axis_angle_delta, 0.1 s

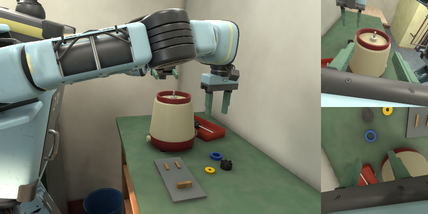R 585 -92 169, 0 0 -100, -99 -14 0, 54. L 493 189 236, -7 -98 -17, -100 8 -2, 75. Base. Camera 221 -726 399, 25 92 -30, 97 -25 3

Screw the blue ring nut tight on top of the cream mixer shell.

right position: 1.1 -0.8 -4.3; rotation: -0.13 -0.24 0.96 2.1
left position: 0.0 0.0 0.0
base: 0.0 0.0 0.0
